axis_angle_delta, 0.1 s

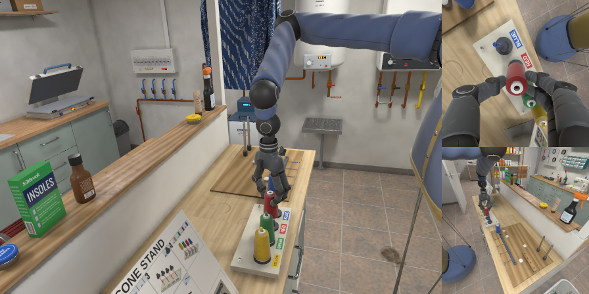R 572 -113 1015, -1 -1 -100, -86 50 1, 33, tips 0 -28 177, 15 27 178, -15 28 178. Base. Camera 376 784 1600, 35 -85 -39, -94 -35 -7

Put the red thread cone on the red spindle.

position: -0.1 0.0 -3.1; rotation: 0.58 -0.81 0.00 0.3; gripper: 1.9; thumb: 0.0 0.7 -0.2; index: 0.0 -0.4 -0.1; middle: 0.0 -0.7 -0.2
base: 0.0 0.0 0.0
